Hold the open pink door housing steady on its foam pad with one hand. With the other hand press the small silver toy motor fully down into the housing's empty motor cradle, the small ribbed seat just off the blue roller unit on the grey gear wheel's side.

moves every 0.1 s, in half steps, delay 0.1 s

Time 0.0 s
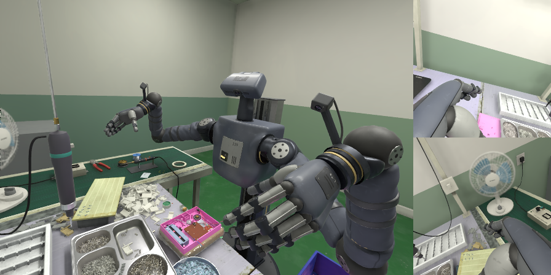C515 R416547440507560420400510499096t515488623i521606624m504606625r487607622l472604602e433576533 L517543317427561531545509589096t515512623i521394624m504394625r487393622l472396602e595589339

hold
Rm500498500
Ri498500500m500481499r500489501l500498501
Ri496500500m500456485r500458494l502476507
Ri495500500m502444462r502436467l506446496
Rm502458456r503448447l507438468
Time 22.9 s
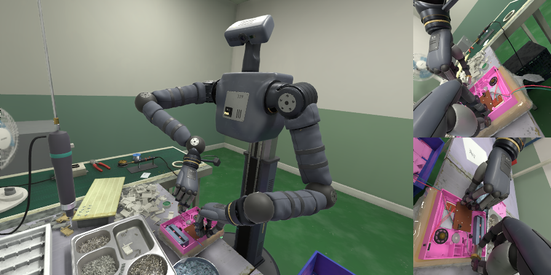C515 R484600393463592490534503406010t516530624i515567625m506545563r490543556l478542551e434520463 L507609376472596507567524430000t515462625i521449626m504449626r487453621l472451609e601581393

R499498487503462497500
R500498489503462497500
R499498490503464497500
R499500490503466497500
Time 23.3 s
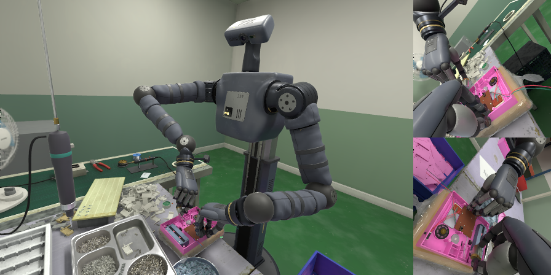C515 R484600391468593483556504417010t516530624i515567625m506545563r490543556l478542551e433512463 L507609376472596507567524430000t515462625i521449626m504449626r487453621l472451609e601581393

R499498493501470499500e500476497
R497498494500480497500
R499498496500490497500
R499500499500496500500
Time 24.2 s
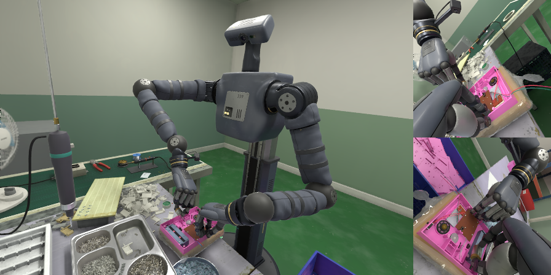C515 R483600389472593478569504428010t516530624i515567625m506545563r490543556l478542551e433507462 L507609376472596507567524430000t515462625i521449626m504449626r487453621l472451609e601581393

R500522500501492504500
R500524500
R500520500
R500516500
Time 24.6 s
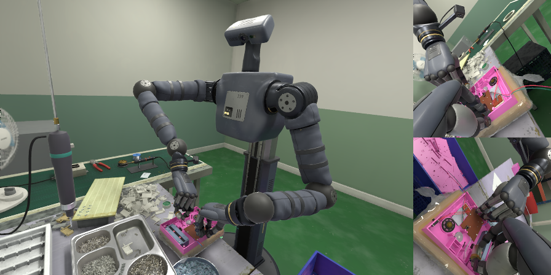C515 R483604389471593478572506431010t516530624i515567625m506545563r490543556l478542551e434510461 L507609376472596507567524430000t515462625i521449626m504449626r487453621l472451609e601581393

R500510500
hold
hold
hold
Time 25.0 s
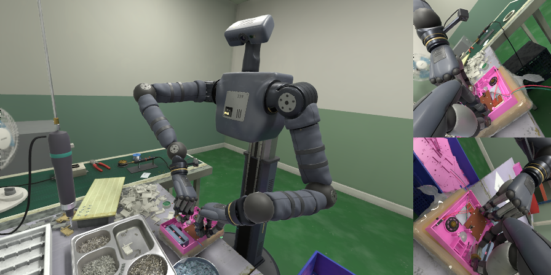C515 R483606389471593477572506431010t516530624i515567625m506545563r490543556l478542551e434511461 L507609376472596507567524430000t515462625i521449626m504449626r487453621l472451609e601581393

R499504499
R497508497
R499508499
R500508500
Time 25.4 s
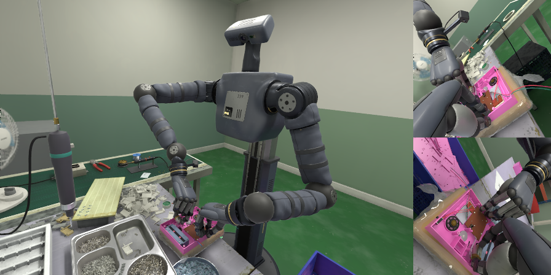C515 R483608389471593477572506431010t516530624i515567625m506545563r490543556l478542551e435512461 L507609376472596507567524430000t515462625i521449626m504449626r487453621l472451609e601581393

R501506501
R501504499
hold
R500502500t500510497
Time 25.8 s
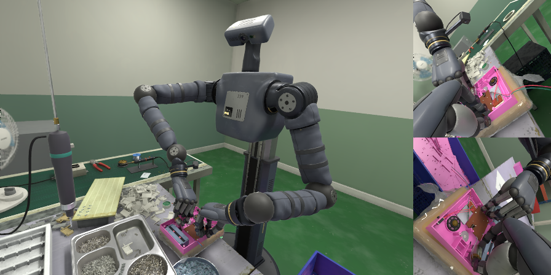C515 R483608388471593477572506431010t516531624i515567625m506545563r490543556l478542551e435513461 L507609376472596507567524430000t515462625i521449626m504448626r487453621l472451609e601581393

hold
hold
hold
R500500500t501509498
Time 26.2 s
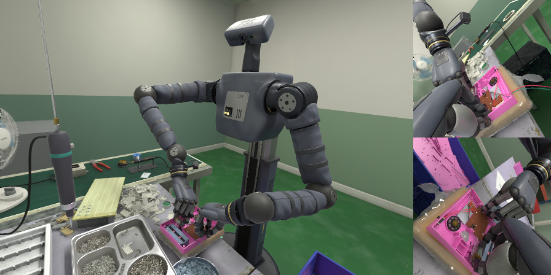C515 R483609389471593477572506431010t515531624i515567625m506545563r490543556l478542551e435513461 L507609376472596507567524430000t515462625i521449626m504448626r487453621l472451609e601581393

R501498499t501504499i501495499
R503498497t500499500i500501500
R503496497t500499500i500502500
R501492499
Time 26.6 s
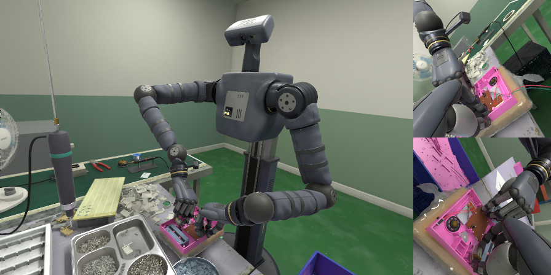C515 R484608388471593478572506431012t515529624i515568625m506545563r490543556l478542551e435513460 L507609376472596507567524430000t515462625i521449626m504448626r487453621l472451609e601581393

R500486500501502499500i500501500
R500484500499506496500i500499500
R500484500497510492500t500498500m500499502r500499502l500499501
R497488503497516486500m500499506r500497503
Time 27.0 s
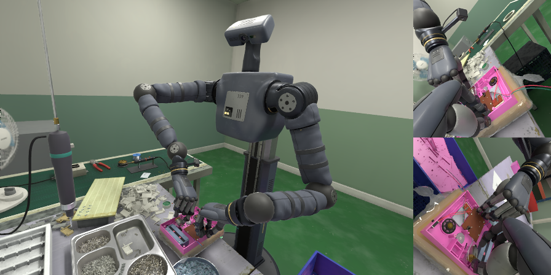C515 R484605388473594478569503428012t515529624i515568625m506545563r490543556l478541551e434512462 L507609376472596507567524430000t515462625i521449626m504448626r487453621l472451609e601581393

R496494501494524480500m500498507r500498506l501498505
R496498501493528479500m500499506r500500505l500500504
R494496503493528479500t500499500m500501504r500500504l500499503
R494496503491528477500m500501503l500500502
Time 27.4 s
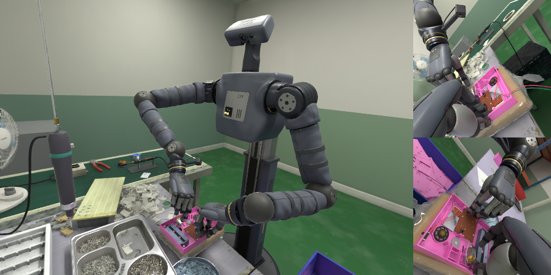C515 R483604389485596478551488415014t515527624i515568625m506544571r490541563l478540556e431523472 L507609376472596507567524430000t515462625i521449626m504448626r487453621l472451609e601581393

R494498503491528477500m500500502r500500502
R496498501493528479500m500500502r500500502l501500502e506572559
R496496501493528479500m500500502r500500502e514576559
R496498504493528479500l500500502e521576561
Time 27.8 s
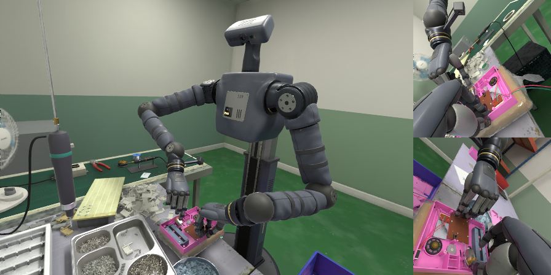C515 R483603389495597475531478408014t515526624i515568625m506544573r490541565l479540558e432537485 L507609376472596507567524430000t515462625i521449626m504448626r487453621l472451609e601581393

R494498503493528479500r500499501l500500501
R497498503491528477500e534572554
R499496501491526477500e550586558
R497498503494522483500e552578549
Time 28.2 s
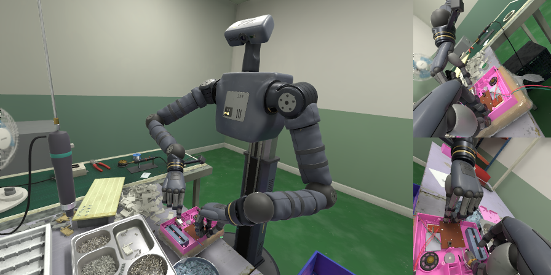C515 R482603389507595469504469405014t515526624i515568625m506544574r490540566l478540559e440554497 L507609376472596507567524430000t515462625i521449626m504448626r487453621l472451609e601581393

R496500501496516490500e545556534
R497500500497508494500
hold
hold
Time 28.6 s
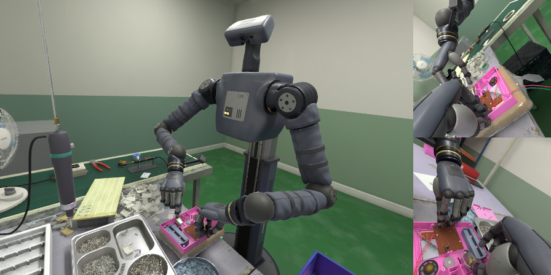C515 R482602389509594467498467406014t515526624i515568625m506544574r490540566l478540559e445561502 L507609376472596507567524430000t515462625i521449626m504448626r487453621l472451609e601581393

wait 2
Rt515506500i500508501m500499504r500500502
Rt539523492i501537497m498509530r500500516l501499507
Rt550543477i504558485m496551551r496526548l497507530
Rt537556462i510562473m497595533r493577547l487542544
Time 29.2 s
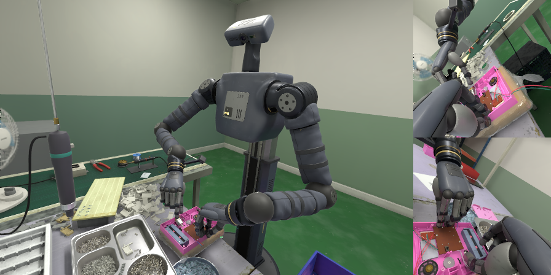C515 R482602389509594467498467406014t541538622i515590626m506545592r490539575l479539563e445561502 L507609376472596507567524430000t515462625i521449626m504448626r487453621l472451609e601581393

Rt504559455i508536480m500595502r492598518l478575524
Ri507516488r496577489l483571500
Rt491517486i503506494l493536490
Rt499498502i499494506m500501499r500510492l500510493
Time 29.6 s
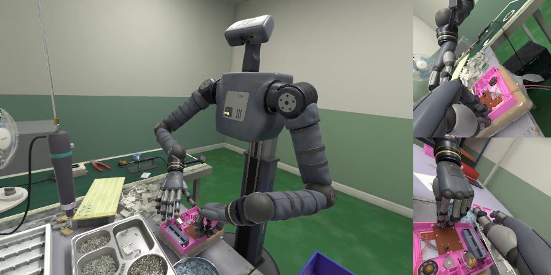C515 R482602389509594467498467406025t561602575i525638602m504646610r482637606l459612595e445561502 L507609376472596507567524430000t515462625i521449626m504448626r487453621l472451609e601581393

Rt498485511i492464523m499458517r501480511l501495503
Rt488472514i491430527m500412502r504429513l507464511
Rt475460508i495421515m502406466r507404479l515431492
Rt468457496i499445502m503440454r507426453l517434466
